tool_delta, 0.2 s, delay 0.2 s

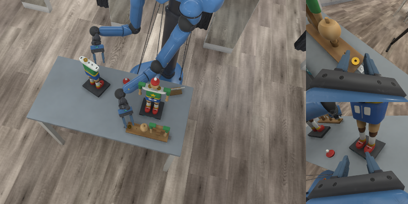R -318 1513 1079, 16 56 -82, -98 0 -19, 50. L -79 1583 611, 29 56 -78, -94 0 -35, 42. Base. Camera 1637, 5 89 45, 100 -5 0

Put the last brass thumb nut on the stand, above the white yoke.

R500500500 L483500511500500500500 B500500500
